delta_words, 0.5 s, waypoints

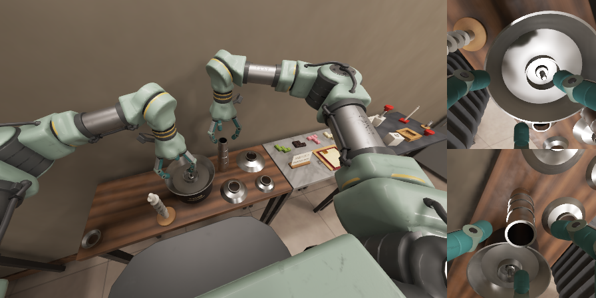R -2 384 447, 0 100 0, 30 0 -95, 68, tips 0 -42 147, 36 21 147, -36 21 147. L -157 415 312, 0 100 1, -30 -1 95, 73, tips 0 44 147, 38 -22 147, -38 -22 147. Base. Camera 606, 0 72 69, 100 0 0

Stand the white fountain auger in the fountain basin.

R left 1 open 1t500500500i501500500m499500500 L left 61 up 33 near 91 tipnear 1 open 1t500500500i501500500m499500500 B500500500
